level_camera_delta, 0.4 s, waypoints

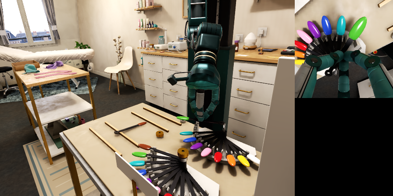R 150 266 525, -1 100 -1, 40 1 91, 0, tips 0 -9 153, 7 4 152, -6 4 153. Base. Camera 377, -2 35 93, 100 6 0

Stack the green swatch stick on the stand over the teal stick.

R511501507500489500500t500510495i489494493m512493492 B500500500
